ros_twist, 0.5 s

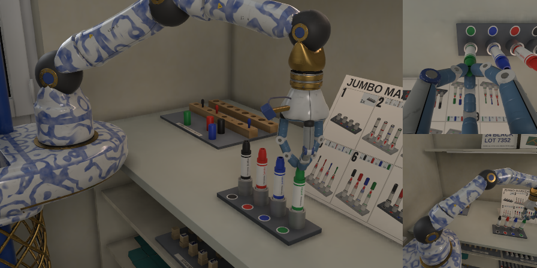R 348 -538 154, -1 -2 -100, 53 85 -2, 4, tips 0 -12 146, 9 5 146, -8 4 146. Base. Camera -291 -1138 522, 53 78 -34, 83 -56 -1

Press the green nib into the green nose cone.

twist: {linear: {x: 0.000, y: 0.000, z: -0.012}, angular: {x: 0.00, y: 0.00, z: 0.00}}
gripper: {position: 0.001}
thumb: {thumb_x: 0.000, thumb_y: -0.008, thumb_z: 0.004}
index: {index_x: 0.009, index_y: 0.007, index_z: 0.008}
middle: {middle_x: -0.009, middle_y: 0.005, middle_z: 0.008}
cmd_vel: {linear: {x: 0.000, y: 0.000}, angular: {z: 0.000}}
